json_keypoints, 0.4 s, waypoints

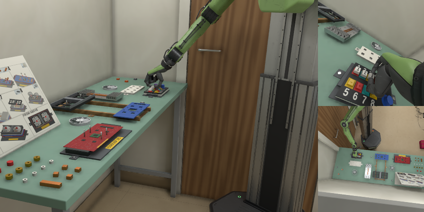R 202 -623 28, 7 0 -100, 45 -89 4, 6, tips 17 32 106, 18 61 109, 6 45 62, -10 44 55. Base. Camera 1391 729 454, -65 -71 -28, -74 67 3
{"arm": {"points": [193.3, -622.1, 148.1, 195.9, -611.3, 27.9, 207.5, -634.0, 28.8], "thumb": [16.7, 32.4, 106.3], "index": [17.9, 60.6, 108.6], "middle": [6.1, 45.2, 62.2], "ring": [-10.0, 43.6, 55.4]}, "base": [0.0, 0.0, 0.000]}

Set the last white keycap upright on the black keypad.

{"arm": {"points": [193.3, -622.1, 146.2, 197.3, -613.8, 26.1, 206.4, -631.6, 26.9], "thumb": [16.3, 37.9, 102.6], "index": [19.3, 53.1, 104.6], "middle": [6.2, 45.2, 62.2], "ring": [-10.0, 43.7, 55.4]}}
